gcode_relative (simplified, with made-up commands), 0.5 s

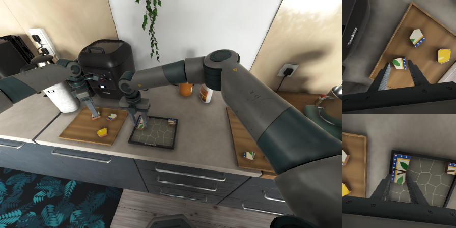R 605 110 34, 0 -1 -100, -25 -97 1, 51. L 719 373 50, 0 0 -100, -90 -43 0, 55. Base. Head -6 46. Camera 138 -6 586, 69 -7 -72, -10 -99 0

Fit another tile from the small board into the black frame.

T1 G91 G1 X-24.4 Y-94.1 Z29.7 A0.1 B-0.2 C-2.0 S53.9
